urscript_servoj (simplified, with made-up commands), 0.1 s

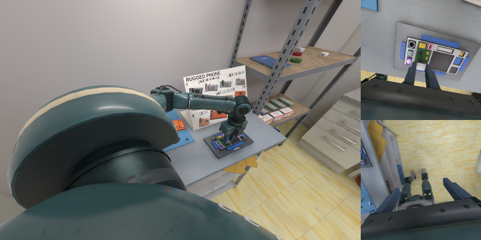R joints 121 41 -89 119 -59 97 -100, 328 -130 370, 0 0 -100, 0 -100 0, 110. L joints 55 49 -65 90 68 -87 120, 483 288 57, 0 -1 -100, 99 -12 0, 23. Torso joints 479. Base. Head 58 43. Camera 73 70 562, 39 62 -68, 85 -53 0
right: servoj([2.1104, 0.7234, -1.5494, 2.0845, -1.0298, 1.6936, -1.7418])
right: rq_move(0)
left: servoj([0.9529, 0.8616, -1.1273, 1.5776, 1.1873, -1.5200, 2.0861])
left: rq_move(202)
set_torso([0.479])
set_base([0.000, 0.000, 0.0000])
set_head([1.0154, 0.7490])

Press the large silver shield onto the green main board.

left: servoj([0.9492, 0.8557, -1.1303, 1.5699, 1.1822, -1.5173, 2.0879])
left: rq_move(255)
set_base([0.000, 0.000, 0.0002])
